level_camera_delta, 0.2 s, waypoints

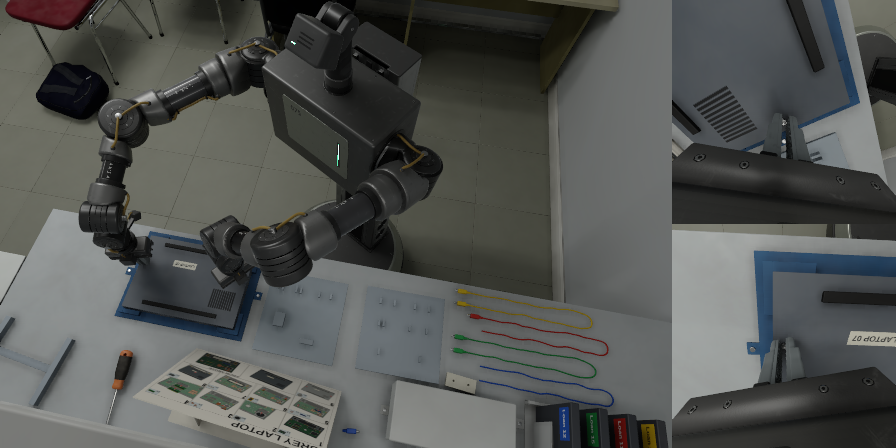R -566 1199 459, 0 100 0, 100 0 7, 8. L -273 1199 400, 0 100 0, 78 0 62, 8. Base. Camera 1239, 0 90 44, 100 0 0

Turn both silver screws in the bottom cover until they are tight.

R500501500500525500492 L501501499500526500493 B500500500
